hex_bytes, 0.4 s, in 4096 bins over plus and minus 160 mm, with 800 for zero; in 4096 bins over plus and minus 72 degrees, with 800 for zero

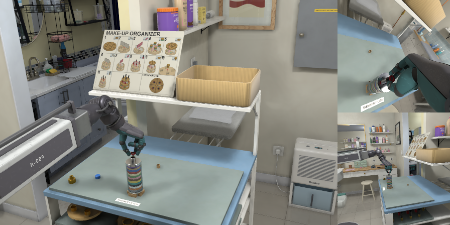R -155 581 1142, -3 100 -2, 90 4 42, 14, tips 15 33 121, 24 62 123, 6 62 123, -8 30 72, -17 31 65. Base. Camera 775, -1 35 94, 100 4 0

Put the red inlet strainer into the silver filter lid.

7FF7F3857800800800FFF800800800800800800800800800800800800800800800800800800
